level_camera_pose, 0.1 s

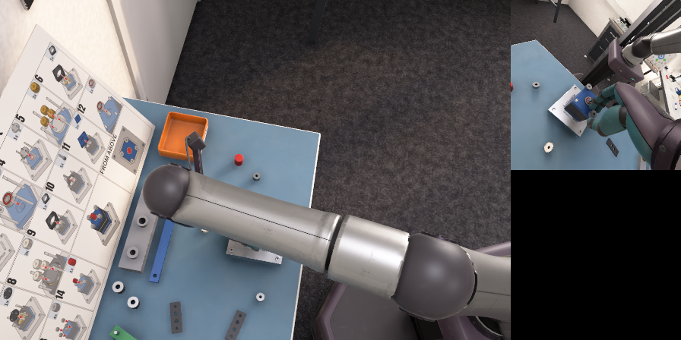R 29 817 262, 0 100 -1, 100 0 1, 17, tips 15 31 124, 24 63 126, 7 63 126, -10 40 66, -21 39 60. Base. Camera 925, 5 91 42, 100 -6 0
R507704316500600499600500501017t500500500i500500500m500500500r500500500l500500500 B500500500

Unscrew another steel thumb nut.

R507704316500600500600500503007t500505500i500494500m500494500r500501500
